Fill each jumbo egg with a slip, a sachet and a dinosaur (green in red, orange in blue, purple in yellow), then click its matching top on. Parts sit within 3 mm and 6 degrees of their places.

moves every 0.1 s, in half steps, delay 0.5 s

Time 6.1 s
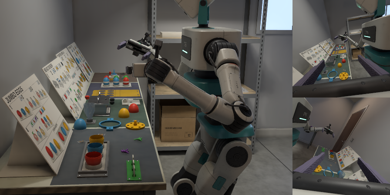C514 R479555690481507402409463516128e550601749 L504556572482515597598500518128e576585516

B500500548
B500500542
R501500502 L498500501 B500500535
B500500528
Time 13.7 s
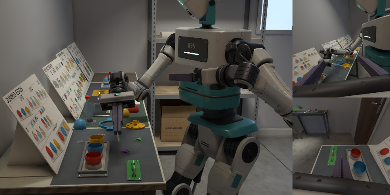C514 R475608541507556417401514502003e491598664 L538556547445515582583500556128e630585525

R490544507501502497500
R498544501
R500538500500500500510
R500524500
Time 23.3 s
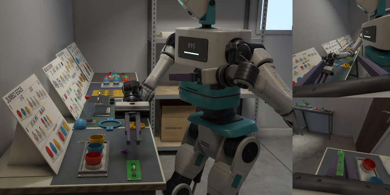C514 R492612527507552415400499491022e499600655 L538556547445515582583500556128e630585525

Re451468514
Re448462513
R500498500e449458510
Re453456508
Re456454507
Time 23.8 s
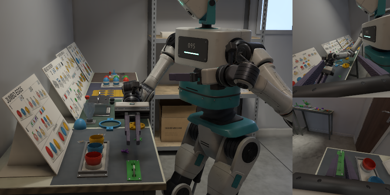C514 R492613527507552415400500491022e498600655 L538556547445515582583500556128e630585525

R499508489e474462493
R502520470e500480473
R507528452
R507532443
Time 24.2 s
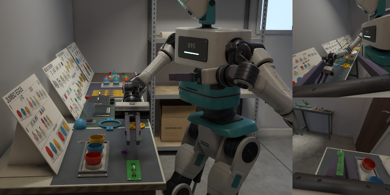C514 R492612527507552415400499492022e487592658 L538556547445515582583500556128e630585525

R506534441
R506532445
R503526453
R502520463e524484459
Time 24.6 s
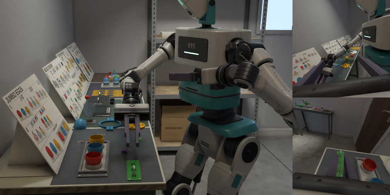C514 R492615523507552415400500491022e482584656 L538556547445515582583500556128e630585525

R503514474e518486473
Re510494488
hold
hold
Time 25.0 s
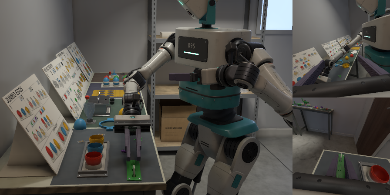C514 R493622511508552415400500491022e489583643 L538556547445515582583500556128e630585525

R500500500500500500478
R500500500
hold
hold
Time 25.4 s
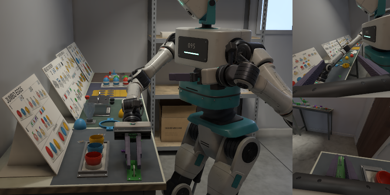C514 R494625505507552415400500491022e493580637 L538556547445515582583500556128e630585525

hold
hold
R500492500
R500474500
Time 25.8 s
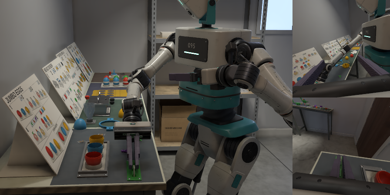C514 R494625505507552415400500491003e493580637 L538556547445515582583500556128e630585525

R500456500
R500444500
R500444500
R500454500
R500472500
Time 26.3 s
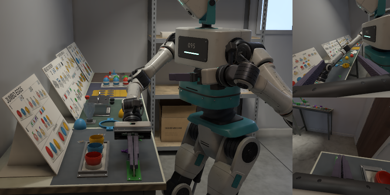C514 R494624505507552415400500491003e493580637 L538556547445515582583500556128e630585525

hold
hold
hold
hold
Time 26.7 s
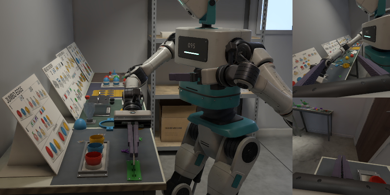C514 R494613505507552415400499491003e489576638 L538556547445515582583500556128e630585525

hold
R502500499
hold
hold
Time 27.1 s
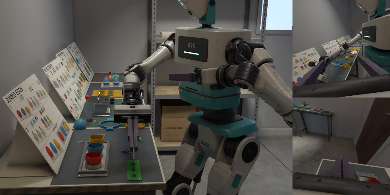C514 R494610505507552415400500491003e488575638 L538556547445515582583500556128e630585525

hold
R477498507501500506500
R448496517502500513500
R423494526505498518500
R407492529506496524500
R401492530506496526500
R403494529504498525500
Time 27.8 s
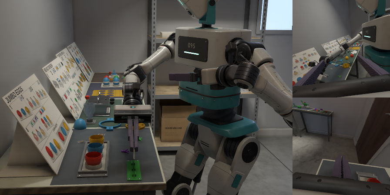C514 R494610505507552415400500491003e489575638 L538556547445515582583500556128e630585525

R419506526505498522500
R436524519504498516500
R464536509503500510500
R488544504
